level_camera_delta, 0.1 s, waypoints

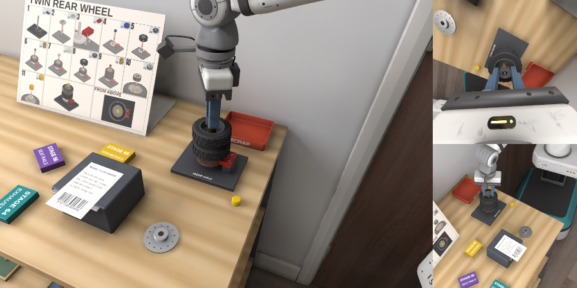R 7 353 515, 0 100 0, -16 0 99, 26. Camera 492, 3 63 77, 100 -4 0

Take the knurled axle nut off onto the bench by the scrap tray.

R500499499500447500474
